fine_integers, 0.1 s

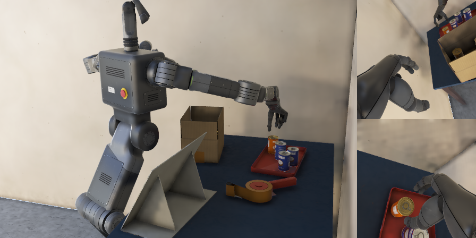R 619 -304 902, -6 7 -100, 99 10 -5, 65, tips 15 7 124, 23 87 125, 6 87 126, -10 40 66, -22 39 60. L 419 246 1114, 13 -12 -98, -69 70 -17, 75, tips 15 -2 124, 24 -92 125, 6 -91 125, -10 -40 66, -21 -39 59. Base. Camera -1048 -1508 1592, 62 72 -30, 75 -66 -4
61891,-30376,90247,-20468,-22630,-132,6457,1517,703,12440,2341,8653,12546,600,8668,12567,-1019,3996,6608,-2156,3878,5959,41883,24627,111361,-11656,28317,-2479,7477,1479,-194,12416,2366,-9205,12506,639,-9137,12525,-974,-4006,6645,-2143,-3936,5925,0,0,0

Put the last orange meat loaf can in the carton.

61874,-30380,89387,-20437,-22666,-137,6515,1490,634,12440,2337,8652,12548,597,8684,12569,-1025,3993,6597,-2130,3875,5967,41861,24627,111346,-11650,28309,-2479,7506,1482,-210,12414,2326,-9220,12481,596,-9113,12524,-979,-4006,6658,-2102,-3945,5886,1,0,1
